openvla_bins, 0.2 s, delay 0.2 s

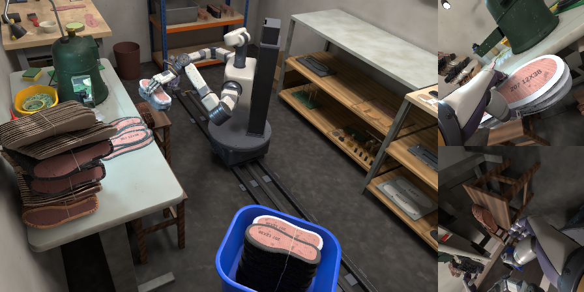R -341 -443 2275, -11 37 -92, -22 90 39, 47, tips 15 16 124, 21 78 125, 4 78 125, -13 78 122, -28 80 110. L -327 -273 1735, -35 82 46, 77 -3 63, 82, tips 15 -4 125, 21 -108 123, 4 -92 126, -13 -94 122, -28 -104 103. Base. Camera 1706, 6 -76 -65

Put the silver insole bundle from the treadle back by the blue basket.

128 128 128 128 128 128 124 128 128 128 128 128 128 128 128 128 128 128 128 128 128 128 128 128 128 128 128 128 176 128 128 128 128 128 128 128 128 128 128 128 128 128 128 128 107 158 138
